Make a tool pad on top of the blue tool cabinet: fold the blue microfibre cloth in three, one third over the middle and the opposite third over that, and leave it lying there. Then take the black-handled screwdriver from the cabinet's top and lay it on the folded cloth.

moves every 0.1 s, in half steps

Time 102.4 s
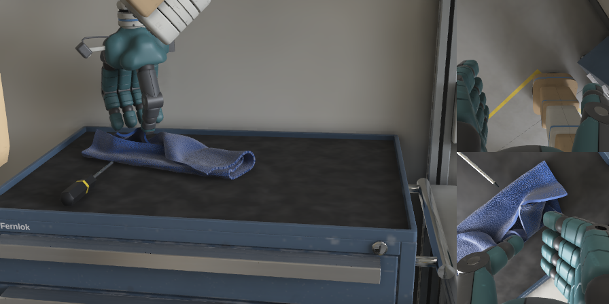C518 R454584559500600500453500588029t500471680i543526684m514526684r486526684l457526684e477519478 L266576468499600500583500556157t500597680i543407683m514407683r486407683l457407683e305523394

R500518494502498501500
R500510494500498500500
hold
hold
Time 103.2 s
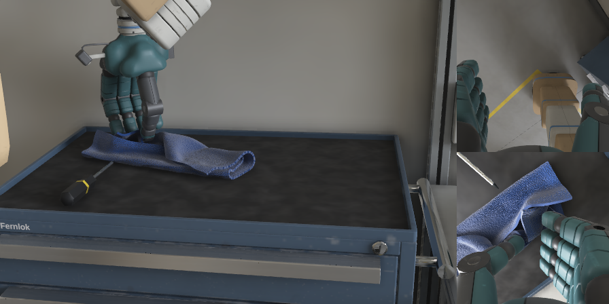C518 R453586558500600500451500587024t500473680i543523684m514523684r486523684l457523684e477521477 L266576468499600500583500556157t500597680i543407683m514407683r486407683l457407683e305523394

R496496488t500505500i500495500m500495500r500495500l500495500
R496496488t500505500i500495500m500495500r500495500l500495500
R495496490t500505500i500495500m500495500r500495500l500495500
R497496490i500495500m500495500r500495500l500495500
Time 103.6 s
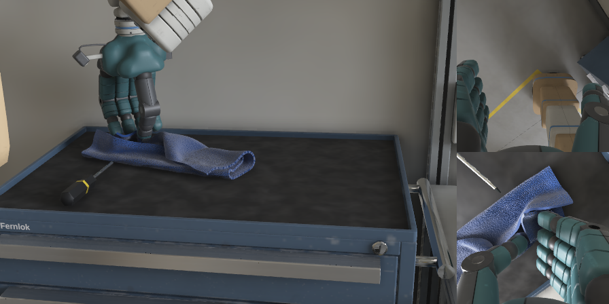C518 R452587556500600500451500587014t500478680i543517683m514517683r486517683l457517683e478521476 L266576468499600500583500556157t500597680i543407683m514407683r486407683l457407683e305523394

R497496490t500505500i500495500m500495500r500495500l500495500
Ri500495500m500495500r500495500l500495500
R498494493t500505500i500495500m500495500r500495500l500495500
Rt500505500i500495500m500495500r500495500l500495500
